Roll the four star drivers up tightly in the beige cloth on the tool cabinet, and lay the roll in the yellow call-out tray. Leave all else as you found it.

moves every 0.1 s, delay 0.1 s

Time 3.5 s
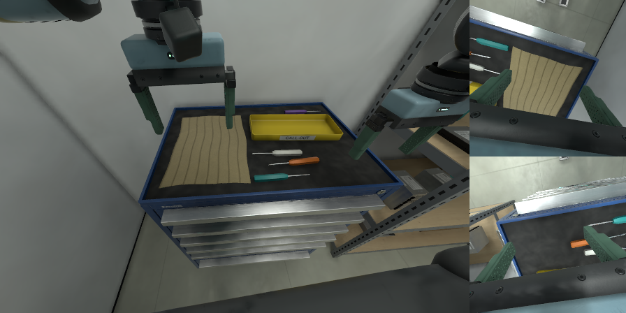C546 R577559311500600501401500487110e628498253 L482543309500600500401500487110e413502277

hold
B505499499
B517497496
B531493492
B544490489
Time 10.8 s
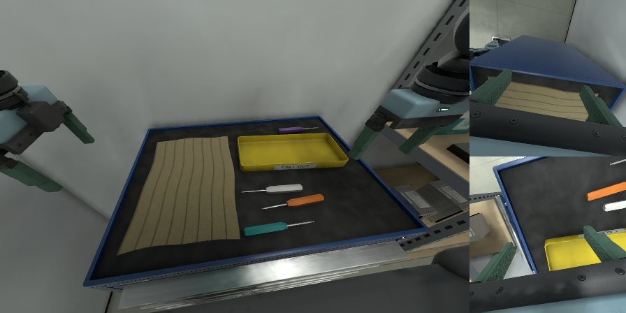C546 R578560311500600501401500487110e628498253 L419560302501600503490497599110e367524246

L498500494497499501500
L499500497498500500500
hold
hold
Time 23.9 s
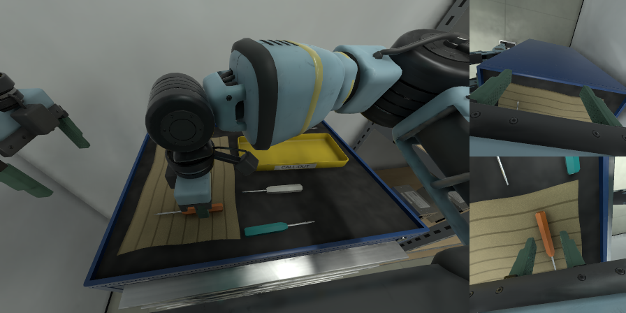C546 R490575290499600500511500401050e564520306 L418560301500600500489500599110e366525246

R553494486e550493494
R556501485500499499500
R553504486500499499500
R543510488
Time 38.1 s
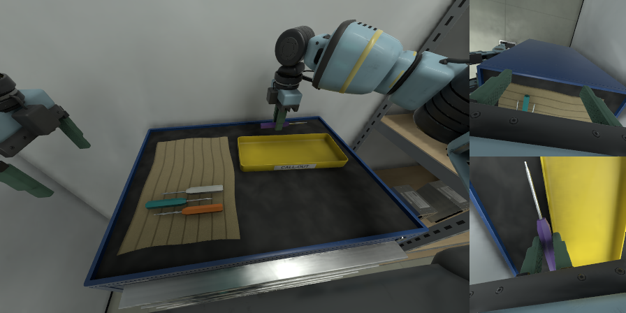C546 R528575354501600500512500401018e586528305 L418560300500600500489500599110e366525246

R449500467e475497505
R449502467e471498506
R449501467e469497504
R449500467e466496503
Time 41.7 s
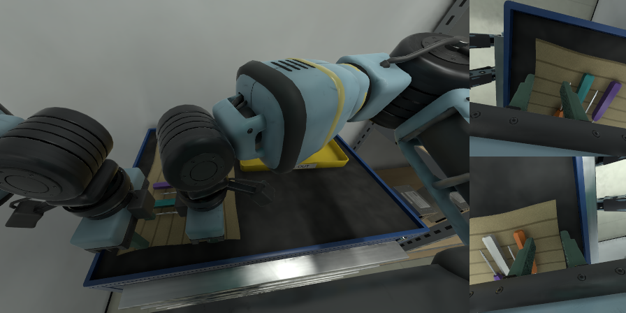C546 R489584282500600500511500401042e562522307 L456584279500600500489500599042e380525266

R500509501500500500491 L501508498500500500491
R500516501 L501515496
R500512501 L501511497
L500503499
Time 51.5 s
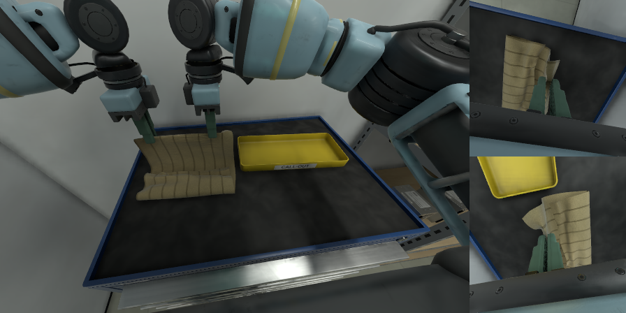C546 R486559325500600494511494401002e559519306 L450561321501600494489506599009e392519274

R505494454494500499500 L505494454495500500500e485497487
R505500454495500499500 L505500454494500500500e488498489
R505506454495500499500 L505508454494500499500e488500489
R505513455495500499500 L505513455495500499500
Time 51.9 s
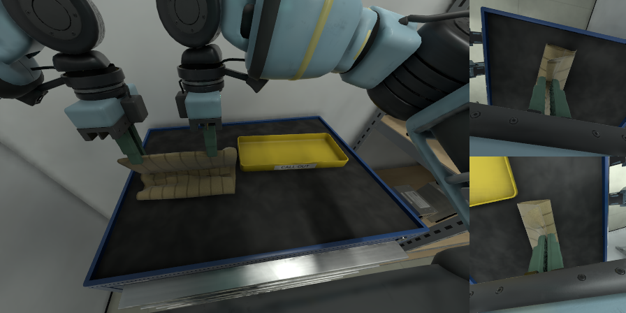C546 R489559304501599487511487401002e564518306 L452561301501599488489513599009e385518268

R504521458495500500500 L505521458496500499500
R504528462496500500500 L504529462496500499500
R504535467 L504536468
R503537473e500514504 L503538474
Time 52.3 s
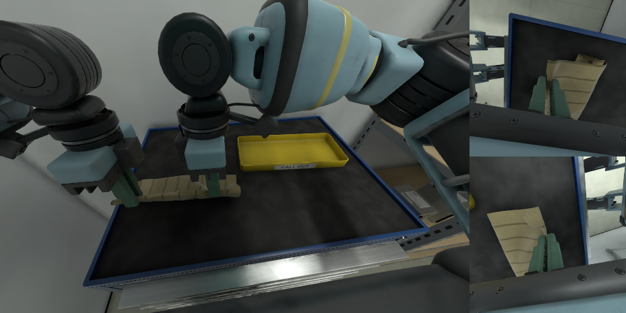C546 R491570288502598483511483402002e566524307 L454572284502599483489517598009e380523266

R502533480499500500500e499512503 L502533480
R501524487 L502525487e497509500
R501513493 L501514494
R500504498
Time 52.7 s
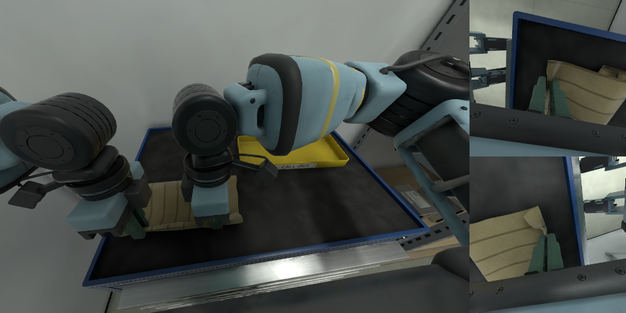C546 R491581281502598482511482402002e566527308 L454583278502599483489517598009e379528266

R500502500 L500502499
hold
L500500500
hold
R500501500500500500512 L500500500500500500510
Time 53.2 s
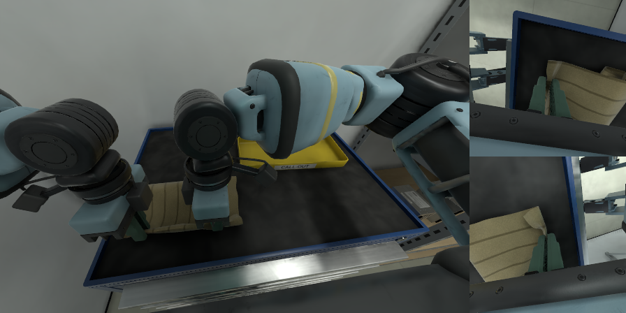C546 R491581281502598482511482402002e566528308 L454584278502598483489517598009e379528266

L500501500
R500500500 L500500501
R500497502 L500497502
R499489506500499500500 L499489506500499501500
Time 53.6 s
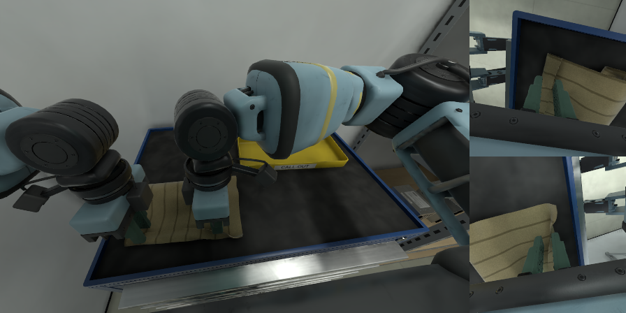C546 R491581282502598482511482402014e566528308 L454583278502598483489518598019e379528266

R498479512501497500500 L499480512501497501500
R497479517502493501500 L499479516502494501500
R496488518504489502500 L500487518503489502500
R496497517505486503500 L500496518504486503495
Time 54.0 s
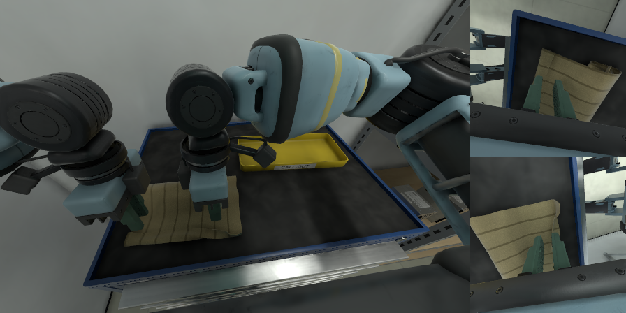C546 R490574287502599484518484403014e565525308 L454576283502599485482515597019e380524266

R496501516505485503500 L500501517505485503500
R496503515505485502500 L500503516505485502500e503495501
R496504515505485502500 L500503516505485501500e502495500
R496506515505485502500 L500504516505484501500
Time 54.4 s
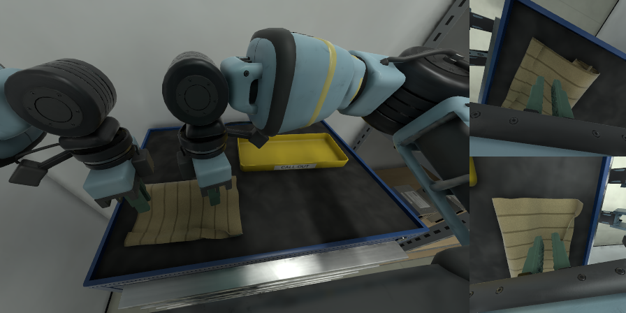C546 R488574294501600492540492409014e564527308 L454576291501600492460508591014e382522267

R497509515505485501500 L501507516505485501500
R497514512505487501500 L500514512504488501500
R498521507503492501500e500507501 L500522507503492501500
R499519503e500506501 L500519503
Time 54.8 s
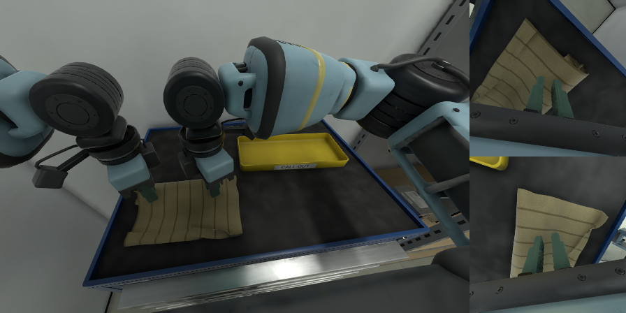C546 R487581300500600499559499419014e564530309 L454583297500600499441501581014e383524268

R500510501501499500500e500505501 L500509501501499500500
R500504506e499505501 L499503506
R498500518e500500500 L498502518
R497501529 L496502529
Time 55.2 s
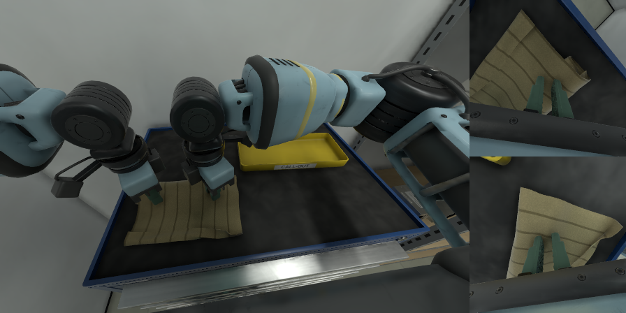C546 R487583302500600500560500420014e563531309 L454584299499600500440500580014e383525270

R496501536 L496502535
R496501537 L496502536
R496501535 L496502535e512500510
R497500525500500500497 L496502526
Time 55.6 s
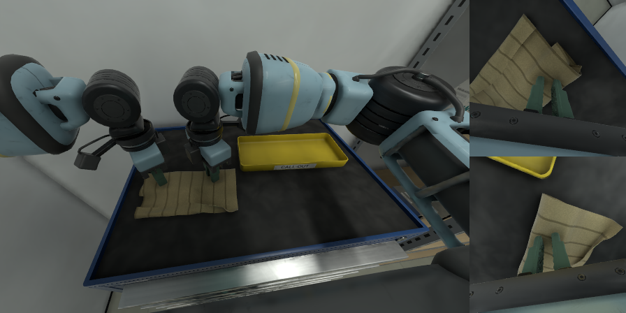C546 R485583317500600499559499420014e561533309 L452584314500600500440500580014e388526274

R499501511500500500509 L498502512
R500496500 L500497500
R500487492 L500489492
R502486484 L501487484
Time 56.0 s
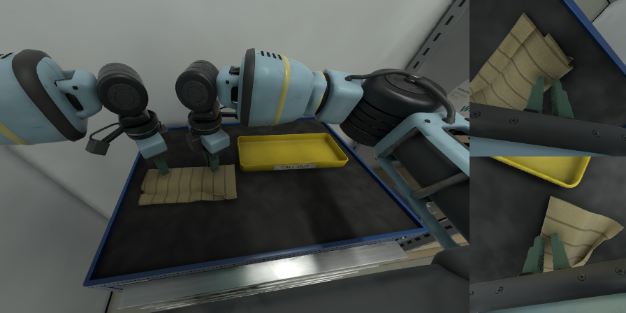C546 R485582321501600499560499420013e561532309 L452584318500600499441500580014e388525274

R503494475e507493499 L503494475
R503504475e505498500 L503504475
R502512483e503504501 L502511483
R501512492e502505501 L501512492e498504500
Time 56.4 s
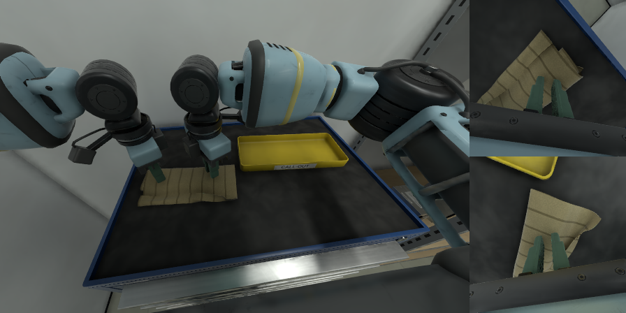C546 R486580311500600500560500420013e563530309 L453582308499600500441500580014e385525271

R500506498 Le500499500
R499501506 L500502506
R498502517 L498502518
R497501529 L496502529
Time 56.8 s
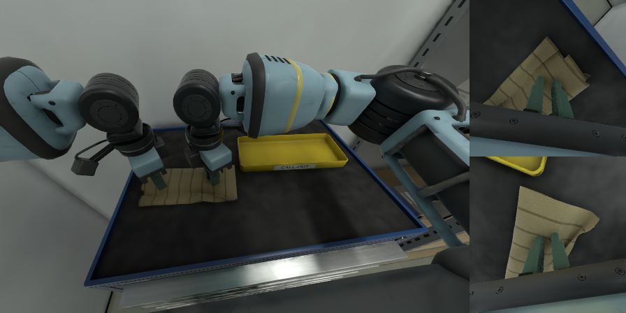C546 R485583313500600500559499420013e562532310 L453585310499600500441500580014e386526272

R496501536 L496502536
R496502537 L495502537e513503511
R496503535 L495504535e514502511
R497502526 L497502526
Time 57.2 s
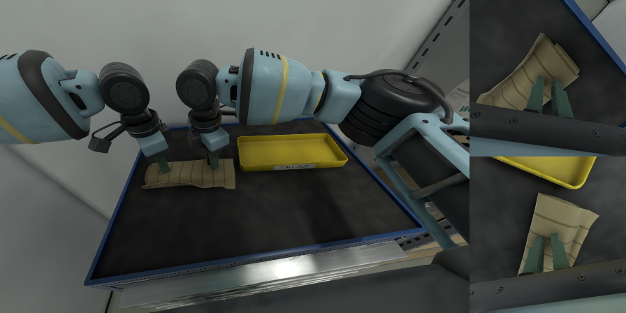C546 R484583327500600499559499420013e558533309 L451585324500600500441500580014e391527277

L498503512
R499501503 L499503503
hold
hold
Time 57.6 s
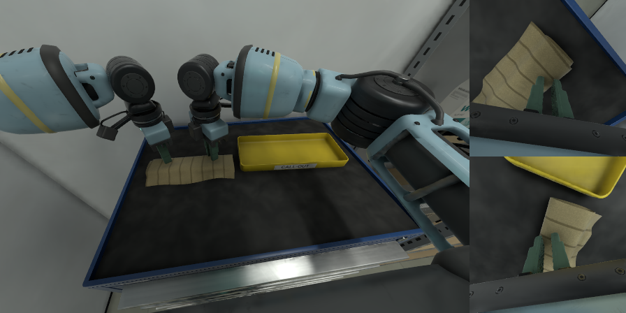C546 R483583332500600499559499420013e557534309 L451584329500600500441500580014e393527278

R500492495501500501500 L500494496
R501485488e506489499 L501487489
R503489479e509490499 L502489479
R504500473501500500500e510496500 L503499473
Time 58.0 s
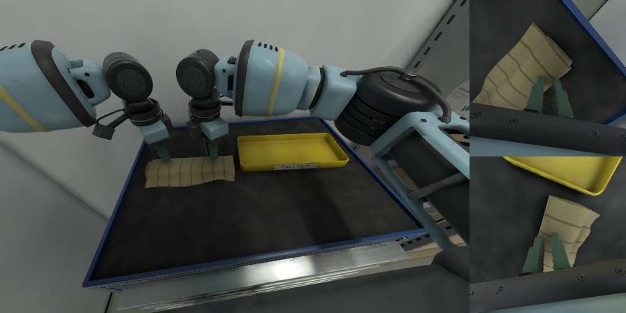C546 R484579328500600500559500420013e559531309 L451581325499600500441500580014e391525275

R502510478 L502509479
R501514489 L501513489
R500510496 L500509496
R500504501 L500504501
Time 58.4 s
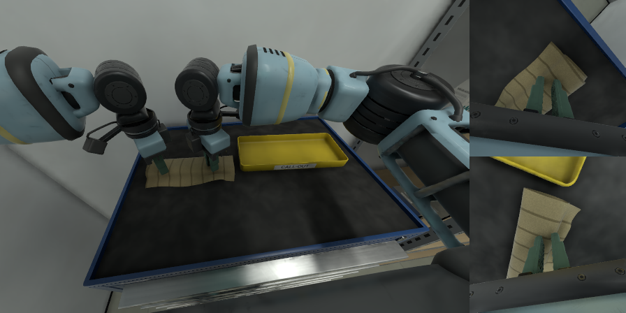C546 R485583321499600501559501420013e561532309 L452584317500600500441500580014e388526274

R499503512 L498502511
R497503524 L497502524
R496503534 L496502534
R496503538 L496502538e516501512
